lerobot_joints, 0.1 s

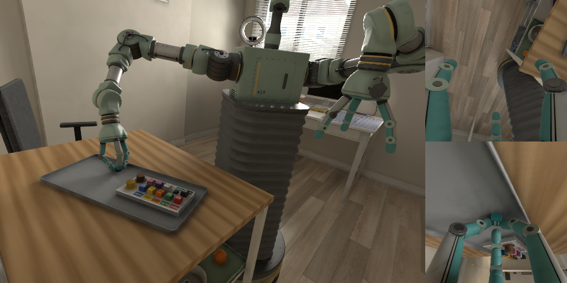R joints 58 110 -103 105 -67 32 52, 245 -579 27, 39 20 -90, 0 98 21, 14, tips 0 -18 146, 13 9 146, -10 6 144. L joints 104 13 -90 78 -117 118 -64, 535 28 275, 0 0 -100, 0 -100 0, 142, tips 0 82 147, 71 -41 147, -71 -41 147. Torso joints 344. Base. Camera 986 -390 419, -92 17 -35, 15 98 10
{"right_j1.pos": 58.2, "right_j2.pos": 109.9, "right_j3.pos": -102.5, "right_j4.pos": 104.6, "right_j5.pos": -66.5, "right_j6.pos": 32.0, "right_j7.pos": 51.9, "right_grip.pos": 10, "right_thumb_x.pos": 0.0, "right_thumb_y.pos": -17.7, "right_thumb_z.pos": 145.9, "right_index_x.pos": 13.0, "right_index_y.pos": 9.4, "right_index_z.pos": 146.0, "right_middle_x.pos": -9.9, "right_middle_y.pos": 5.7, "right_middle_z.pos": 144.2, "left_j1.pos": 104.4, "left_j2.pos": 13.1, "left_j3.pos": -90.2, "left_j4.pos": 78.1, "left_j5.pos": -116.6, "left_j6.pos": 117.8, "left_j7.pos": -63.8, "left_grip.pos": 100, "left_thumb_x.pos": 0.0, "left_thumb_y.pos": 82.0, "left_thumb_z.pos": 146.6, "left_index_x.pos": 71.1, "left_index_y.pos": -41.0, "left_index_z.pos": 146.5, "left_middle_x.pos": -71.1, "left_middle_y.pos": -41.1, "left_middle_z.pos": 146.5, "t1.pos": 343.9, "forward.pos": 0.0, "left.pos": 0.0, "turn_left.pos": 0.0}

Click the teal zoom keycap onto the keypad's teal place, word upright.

{"right_j1.pos": 58.3, "right_j2.pos": 109.9, "right_j3.pos": -102.5, "right_j4.pos": 104.6, "right_j5.pos": -66.5, "right_j6.pos": 32.0, "right_j7.pos": 51.9, "right_grip.pos": 0, "right_thumb_x.pos": 0.0, "right_thumb_y.pos": -13.8, "right_thumb_z.pos": 144.9, "right_index_x.pos": 11.0, "right_index_y.pos": 4.4, "right_index_z.pos": 144.0, "right_middle_x.pos": -10.4, "right_middle_y.pos": 5.9, "right_middle_z.pos": 143.6, "left_j1.pos": 104.4, "left_j2.pos": 13.1, "left_j3.pos": -90.2, "left_j4.pos": 78.1, "left_j5.pos": -116.6, "left_j6.pos": 117.8, "left_j7.pos": -63.8, "left_grip.pos": 100, "left_thumb_x.pos": 0.0, "left_thumb_y.pos": 82.0, "left_thumb_z.pos": 146.6, "left_index_x.pos": 71.1, "left_index_y.pos": -41.0, "left_index_z.pos": 146.5, "left_middle_x.pos": -71.1, "left_middle_y.pos": -41.1, "left_middle_z.pos": 146.5, "t1.pos": 343.9, "forward.pos": 0.0, "left.pos": 0.0, "turn_left.pos": 0.0}
